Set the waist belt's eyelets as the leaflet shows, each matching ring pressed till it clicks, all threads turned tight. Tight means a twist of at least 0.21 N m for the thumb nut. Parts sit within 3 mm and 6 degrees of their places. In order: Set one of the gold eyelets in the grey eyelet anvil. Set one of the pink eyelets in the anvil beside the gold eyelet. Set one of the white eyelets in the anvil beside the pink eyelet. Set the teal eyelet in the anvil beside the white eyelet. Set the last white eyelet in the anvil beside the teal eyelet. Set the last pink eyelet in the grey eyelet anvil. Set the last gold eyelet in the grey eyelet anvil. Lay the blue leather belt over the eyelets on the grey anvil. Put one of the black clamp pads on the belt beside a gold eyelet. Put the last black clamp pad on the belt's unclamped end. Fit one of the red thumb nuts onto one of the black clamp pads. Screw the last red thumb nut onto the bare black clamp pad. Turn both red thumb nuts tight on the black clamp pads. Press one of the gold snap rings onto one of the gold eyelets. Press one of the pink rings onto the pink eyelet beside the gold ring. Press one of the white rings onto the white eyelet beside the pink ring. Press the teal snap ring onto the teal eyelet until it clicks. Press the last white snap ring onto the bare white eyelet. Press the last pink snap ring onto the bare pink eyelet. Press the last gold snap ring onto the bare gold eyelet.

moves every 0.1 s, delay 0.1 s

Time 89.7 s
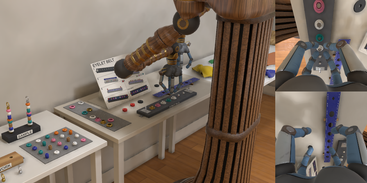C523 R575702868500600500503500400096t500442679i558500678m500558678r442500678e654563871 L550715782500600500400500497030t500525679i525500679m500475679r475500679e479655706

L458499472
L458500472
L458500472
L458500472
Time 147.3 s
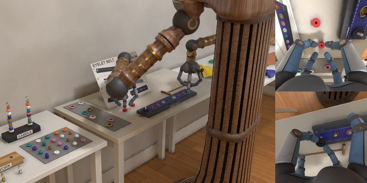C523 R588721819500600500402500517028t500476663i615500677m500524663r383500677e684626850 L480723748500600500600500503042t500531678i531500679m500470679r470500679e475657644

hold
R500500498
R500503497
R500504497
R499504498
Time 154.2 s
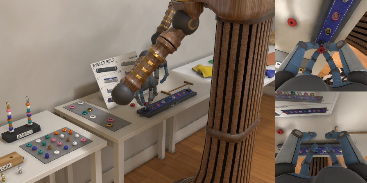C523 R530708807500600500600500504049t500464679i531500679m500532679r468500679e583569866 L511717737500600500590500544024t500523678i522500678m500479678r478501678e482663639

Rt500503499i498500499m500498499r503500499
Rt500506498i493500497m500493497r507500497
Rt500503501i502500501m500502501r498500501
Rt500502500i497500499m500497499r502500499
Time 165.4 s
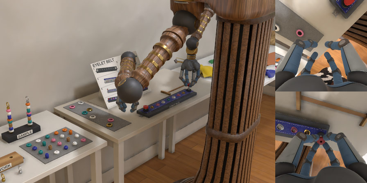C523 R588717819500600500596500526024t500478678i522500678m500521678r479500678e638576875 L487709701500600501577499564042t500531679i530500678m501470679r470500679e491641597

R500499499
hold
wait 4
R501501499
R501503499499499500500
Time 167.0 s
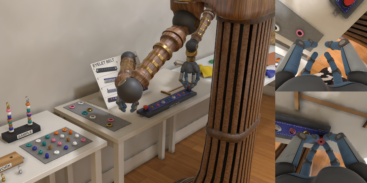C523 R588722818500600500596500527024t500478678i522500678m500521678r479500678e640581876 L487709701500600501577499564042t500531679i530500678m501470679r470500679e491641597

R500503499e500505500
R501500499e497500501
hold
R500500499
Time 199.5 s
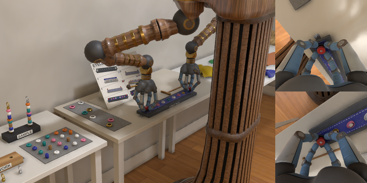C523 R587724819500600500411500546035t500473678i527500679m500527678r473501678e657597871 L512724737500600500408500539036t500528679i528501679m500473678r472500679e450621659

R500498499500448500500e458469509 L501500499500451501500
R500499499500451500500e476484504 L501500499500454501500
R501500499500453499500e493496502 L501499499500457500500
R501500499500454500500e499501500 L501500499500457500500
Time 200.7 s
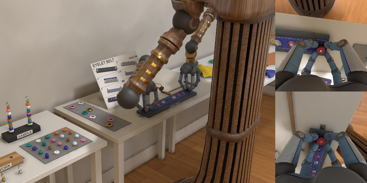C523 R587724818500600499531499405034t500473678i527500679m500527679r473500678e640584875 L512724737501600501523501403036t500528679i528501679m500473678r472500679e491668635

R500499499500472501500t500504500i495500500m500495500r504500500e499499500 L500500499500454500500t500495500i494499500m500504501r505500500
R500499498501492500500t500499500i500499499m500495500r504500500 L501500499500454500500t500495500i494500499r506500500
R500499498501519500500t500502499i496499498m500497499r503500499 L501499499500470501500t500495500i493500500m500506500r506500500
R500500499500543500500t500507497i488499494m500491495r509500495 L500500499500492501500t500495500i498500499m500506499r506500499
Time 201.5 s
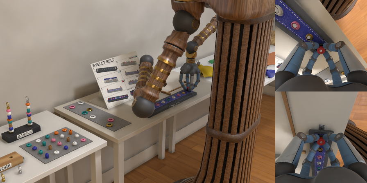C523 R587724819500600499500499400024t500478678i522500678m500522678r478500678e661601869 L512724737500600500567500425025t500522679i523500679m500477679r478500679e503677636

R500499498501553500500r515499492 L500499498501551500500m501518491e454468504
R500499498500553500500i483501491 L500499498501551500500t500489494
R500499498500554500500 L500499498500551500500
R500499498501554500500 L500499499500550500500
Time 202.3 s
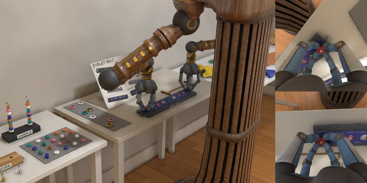C523 R587724819500600499401500510024t500478678i522499679m501522678r479501678e690641836 L512724737500600500426500433024t500522678i522500679m500478679r478500679e465645645

R500499498501551500500e501530466 L500499498500548499500
R500499498500548500500e498514485 L500499498500545499500
R500499498500547500500m498485491r515496492e497503498 L500499499500543500500i483502491m503517491r519498490
R500499498500547500500e497500501 L500499499500543500500
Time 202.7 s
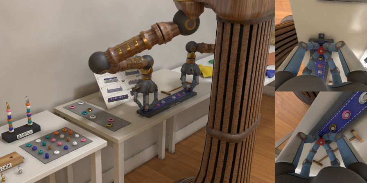C523 R588724819500600500437500578024t500478678i522499679m502522678r479501678e692654822 L512724737500600500400500501024t500522678i521499678m499478679r478501679e453627655

R499499498500547500500i483506491m496485491r514494492e497501502 L500499498500544500500
R499499498500547500500i483508491m494485492r514492492e498501501 L500499498500544500500
R500499498500547500500i484511491m492485492r515489491e498501501 L501499499500544499500
R501499498501547500500i485513492m490485492r516486491e499500500 L501500499500544499500i483506491m507517491r519494489
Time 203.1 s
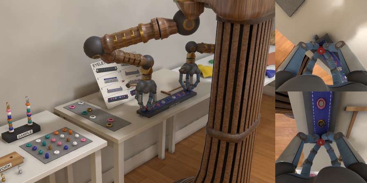C523 R587724819500600499505501600023t500478678i521495678m505521678r478506678e691654822 L512724737499600500422499563024t500522678i521498678m497478679r478503679e447612668

R501499498501548500500e499501500 L500499498500544500500i483509491m510517491r518491490
R501499498500548500500i486513492m487486492r516484491e499501500 L501499498500544500500i483511491m512516491r518488490
R501499498500548500500m485486492e499501500 L501499498500544500500i484512491r518487490
R501499498500539500500t501510494m483487493e499501500 L500499498500546500500i483515490m513516491r517486490
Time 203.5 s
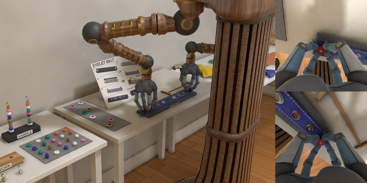C523 R587724819500600500569500572022t500479678i520498678m508520677r478507678e691654822 L512724737500600500479500598023t500522678i521494678m495479678r480506678e445597681

R501499497500520500500t501510494i487509493 L499499498500549500500
L499499499500551500500t499488494m515515492r516485491
L499500500500552500500
L500499500500542500500
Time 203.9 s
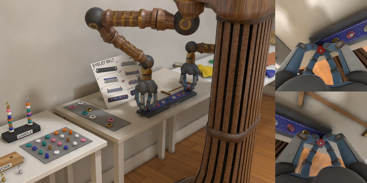C523 R587724819500600500590500544022t500478678i520501678m507520677r477502678e691654822 L512724737500600500549500587023t500523679i521493678m497480678r480501678e447582698

L500499501501521500500t499486493m510513493r515493492
L501500500500506499500t499486492i484516491m505513493r515499491
hold
L502499499t499486492i485515492m504512493r516501491
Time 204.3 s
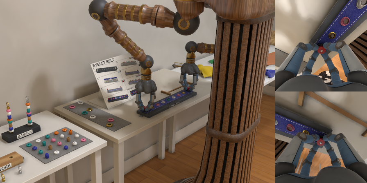C523 R587724819500600500590500544022t500478678i520502678m506520677r477502678e691654822 L511724737500600500578500563024t500524679i520494677m503480678r479494678e451575707

Rt501511494i488502494m484488493r518489490 Lt500492496i492507496m502507497r509500496
Rt501512493i489500494 L503499499501501500500t500499500i499501500m500501500r501500500
Rt501512493i489499494 Lt500501500i501500500m500499500r499500500
L502499499t500501500i502501500m501499500r499500500
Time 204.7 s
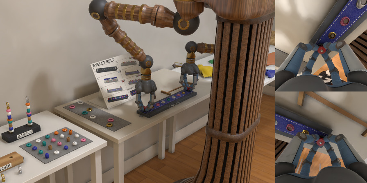C523 R587724819500600500590500544022t500478678i519506677m506520677r477502678e692654822 L511724737500600500578500563025t500525679i520493678m502480678r479494679e451575707

Rt501512494i489498495 L502495499t500502499i502502499m501498499r498500499
L501485499t500503499i502502499m501498499r497500499
L501480499t500506500i507504500m499492499r492502500
Rt501513494i489497495m485489494 L501483498t500504500i507505501m498492500r493504501
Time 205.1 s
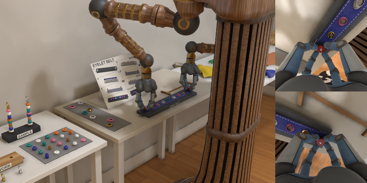C523 R587724819500600500590500544023t500477678i519505678m506519677r477501678e692654822 L512721737500600500578500562031t500527679i523494677m503477678r477494678e451572707

Rt501512493 L500489498m498494501r495505501
Rt501513493i489497494r519491489 L500495499i503503501
Lr499502500
Rt501513493i488496494m490490494
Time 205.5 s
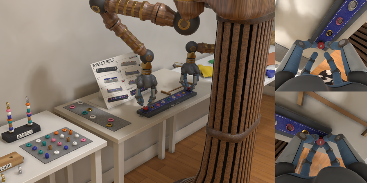C523 R588724819500600500590500543024t500477678i520504678m501520677r477501678e692654822 L512716737500600500578500562042t500531679i530499678m501469678r470499679e451566706

Lm499500500
hold
Rt501513493i489496494m493490494 L500499498
hold
L499500498
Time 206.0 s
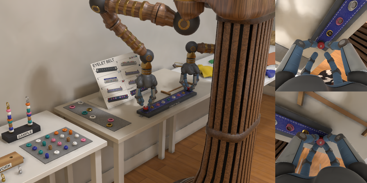C523 R588724819500600500590500543024t500477678i520503678m499521677r477501678e692654822 L512716737500600500578500562042t500531679i530500679m500469679r470499679e451566706

Rt501513493i489494494m493490495
R499499497
hold
Rt501513493m494491495r519492489 Lr499501500
Lt500509503i515500505m500490503r485501505
Lt500534507i551500508m500466507r450500507
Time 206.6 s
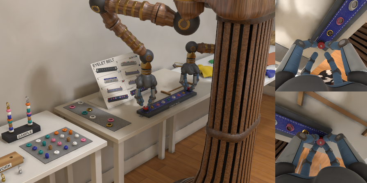C523 R588724819500600500590500543024t500477678i521503678m498521677r478501678e692654822 L512716737500600500578500562042t500531679i531500679m500469679r469500679e451566706

Rt501513493i488493495m495491496 Lt500559505i578500499m500440505r422500499
Lt500560498i590500479m500435497r410500479
Lt500544493m500453493r438500477
Lt500523494
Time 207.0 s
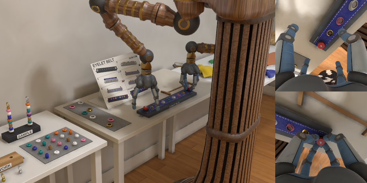C523 R588724819500600500590500543025t500477678i521503678m498521677r478501678e692654822 L512716737500600500578500562170t500595683i620500676m500405684r380500675e451566706

Rt501514493i488492494m496492496r518493490 Li515500489r484500489
Li510500491r489500491
Lt500500499
Rt500511494i490496495m497494497r515496492 Lt500494500m500502500
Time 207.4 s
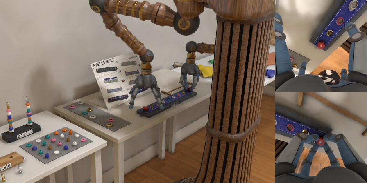C523 R588724819500600500590500543025t500477678i521503678m498521678r478501678e692654822 L512716737500600500578500562195t500611679i643500660m500391679r356500659e451566706

R499499497t500504498i496497498m499497499r506498497e498496506 L497500496500497500500t500489500m500507500r499500499
R499498497t500499500i501500500m500501500r499500500e498492511 L494500493500493500500t500488500m500511500
Rt500499500r499499500e498495508 L492500491500490500500t500491499i501500500m500510499
R499497498t500498500i501499500m499502500r498499500 L491499491500489500500t500494500m500510499
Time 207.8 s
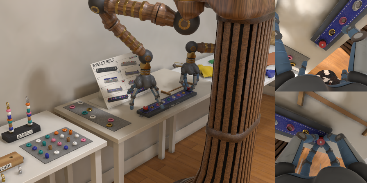C523 R588724819500600500590500543027t500476679i522504679m499523678r476502678e691652824 L510716736500600500573500568178t500598679i646500657m500400680r354500657e450567704

R502487500500498500500t500497500i502499500r498499500e500488514 L491499492500488500500t500495500m500510499
R505476503500495500500t500495500i506499499m499504499r495499499e502473527 L492499492500488500500t500495500m500512500
R511475510500490500500t500496500i508498500m500506500r495499500e506458533 L493500493500490501500t500494500m500512500
R516480516500486500500t500497500i506498500m501506501e513454527 L494500494500492501500t500493500m500513500
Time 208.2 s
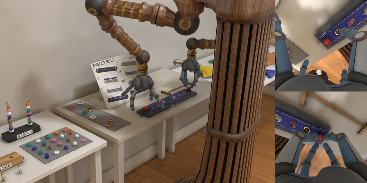C523 R589717820500600500588500548034t500471679i526503678m498525678r473501678e692646830 L506716732500600500560500580157t500591679i646500657m500414679r354500657e448567696

R519483520499483500500 L495499494500493500500t500492500m500512500
R524483525499479500500i501499500r499500501 L494499493500491500500t500492500m500512500
R530483530500476500500m501501500r499500501 L493500492501489500500t500492500m500512500
R532483532500474500500 L492500492501489500500t500492500m500512500
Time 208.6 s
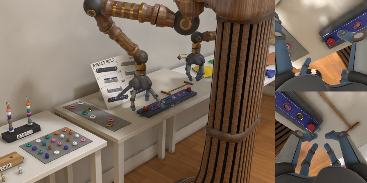C523 R599709831500600500570500571041t500469679i530501679m499530679r470500679e700625838 L503716730500600500548500588133t500581679i646500657m500429679r354500657e446568690

R532483533500474500500e521443501 L491499492500488500500t500492500m500512500e496504481
R529484531500476500500e517447499 L491499492500488500500t500492500m500512500e497510474
R526486527500479500500e511452500 L492500492500489500500t500490500m500512500e495516468
R519489520500484500500e505460502 L492500492500489500500t500488500m500512500e497513472
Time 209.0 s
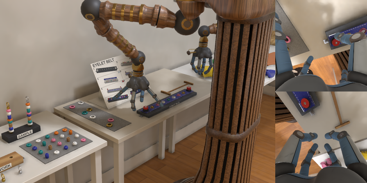C523 R612702845500600500538500592041t500469679i531501679m500531679r469500679e710601838 L499716727500600500532500595108t500570679i646500657m500443679r354500657e444571680

R513492513500489500500e502471502 L491500492500488500500t500488500m500512497
R508496507e498486502 L491500492500488501500t500488500m500512492
Re497496502 L492499492500488501500t500488500m500510490e499510474
R500500499501500500500 L492499492501488500500t500488498m500511487e501518466
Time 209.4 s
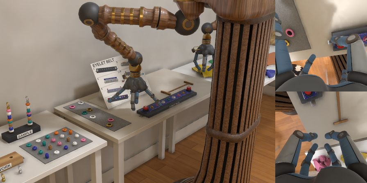C523 R617700850500600499525500597042t500469679i531501679m500531679r469500679e712587838 L495716724500600500516500599081t500557679i646500657m500457675r354500657e443575669

L492500491501489500500t500488493m500504493e501513470
L492500492500489500500t500489489m500504495e501507479
L492500492500488500500t500490489e502505484
R501499499 L492500493500488500500t500492494m500503498
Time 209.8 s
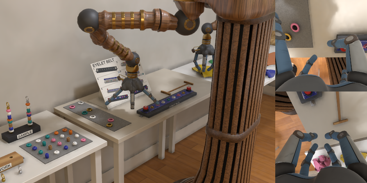C523 R617700850500600500525500597042t500469679i531501679m500531679r469500679e712587838 L491716721500600500495500600053t500539670i646500657m500466663r354500657e444580656

L491499492500489500500t500496501i497500502m500508496r504500503
L492500492500489500500t500502502i499500500m500500501r499500500
R500499498 L492500492500488501500t500499496i501500499m500498501r499500499
L491499492500488501500t500497496i500500501m500503499r500500501
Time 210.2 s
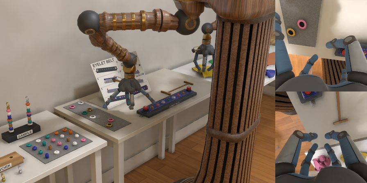C523 R617700851500600500525500597042t500469679i531501679m500531679r469500679e712587837 L488716718500600500477500597045t500535668i644500659m500470662r355500659e445581649

L491499492500488500500t500498496i501500499m500498500r499500499
L492500492500488500500
L492500492500489500500i502500498r499500499
L492500492500489500500
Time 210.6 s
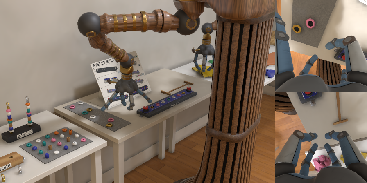C523 R617700850500600500525500597042t500469679i531501679m500531679r469500679e712587838 L483715715500600500459500591045t500533663i642500661m500468662r355500658e446582642

L492500492500488500500
L492499492501488500500
L492499492501489500500
L492500493500489500500
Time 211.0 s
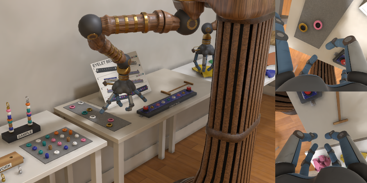C523 R617700850500600500525500597042t500469679i531501679m500531679r469500679e712587838 L480715712500600500443500582046t500533663i644500659m500467662r354500657e448582635

L492500493500488500500
L491499492500488500500
L491499492500488501500
L492500492500489501500
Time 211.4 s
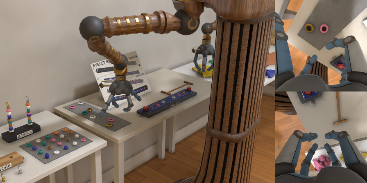C523 R617700850500600500525500597042t500469679i531501679m500531679r469500679e712587838 L476715709500600500429500570046t500533663i644500659m500467662r354500657e450583629

L492500492500489500500
L492500492500488500500
L492500492500488500500
L492500492500488500500
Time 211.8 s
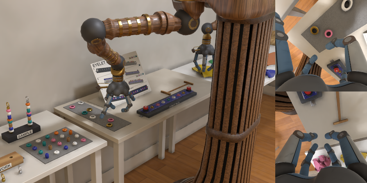C523 R617700850500600500525500597042t500469679i531501679m500531679r469500679e712587838 L472715706500600500417500556046t500533663i644500659m500467662r354500657e452585624

L492500493500489500500
L492501493500489500500
L492501492500488500500
L492501492500488500500
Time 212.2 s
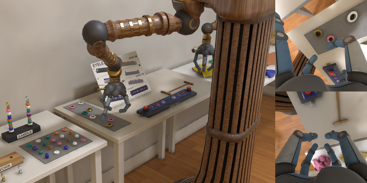C523 R617700850500600500525500597042t500469679i531501679m500531679r469500679e712587838 L468716703500600500408500540046t500533663i644500659m500467662r354500657e454586619

L492502493500488500500
L492502493500489501500
L492503492500489501500
L493504493500488500500
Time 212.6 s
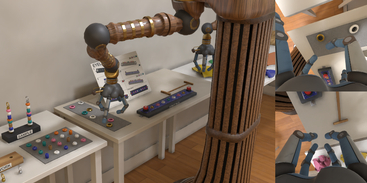C523 R617700850500600500525500597042t500469679i531501679m500531679r469500679e712587838 L464717700500600500403500523046t500533663i644500659m500467662r354500657e456588614

L494505494500488500500
L494506494500489500500
L495508494500489500500
L497509496500491500500
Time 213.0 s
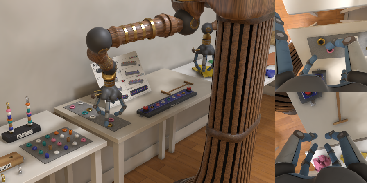C523 R617700850500600500525500597042t500469679i531501679m500531679r469500679e712587838 L461719698500600500400500507046t500533663i644500659m500467662r354500657e459591611

L498510497500495500500
L499510498500498501500
L501510499
L501510500
